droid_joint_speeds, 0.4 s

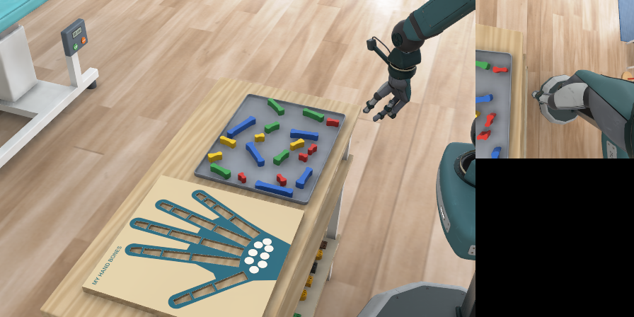R joints 48 -1 141 40 94, 287 -208 112, 48 36 -80, -64 -48 -60, 0, tips 55 41 118, 20 45 120, 5 41 64. Torso joints 530. Base. Camera 433 1065 1001, 13 -76 -64, -99 -16 0

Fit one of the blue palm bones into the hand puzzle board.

[0.00, 0.00, 0.00, 0.00, 0.00, 1.00, 0.000, 0.000, 0.000, 0.000, 0.000, 0.000, 0.000, 0.000, 0.000, 0.000, 0.143, 0.016, 0.574]
